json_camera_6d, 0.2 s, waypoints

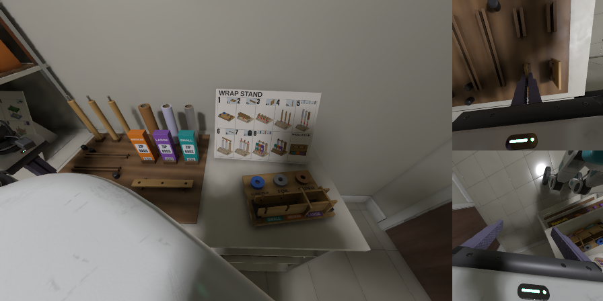R 474 204 98, 0 71 71, -83 -40 39, 128. L -625 108 556, 0 71 71, -2 71 -71, 5. Base. Head 34 45. Camera 525, 0 -71 -71
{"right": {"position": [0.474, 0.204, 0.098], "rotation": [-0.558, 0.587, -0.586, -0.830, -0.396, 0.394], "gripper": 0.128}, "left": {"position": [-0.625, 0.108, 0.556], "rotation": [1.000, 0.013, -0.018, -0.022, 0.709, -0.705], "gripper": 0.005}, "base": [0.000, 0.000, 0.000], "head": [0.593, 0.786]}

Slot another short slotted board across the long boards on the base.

{"right": {"position": [0.475, 0.204, 0.098], "rotation": [-0.559, 0.587, -0.586, -0.829, -0.396, 0.394], "gripper": 0.128}, "left": {"position": [-0.623, 0.090, 0.540], "rotation": [1.000, 0.010, -0.014, -0.017, 0.712, -0.702], "gripper": 0.000}, "base": [0.000, 0.000, 0.000], "head": [0.592, 0.786]}
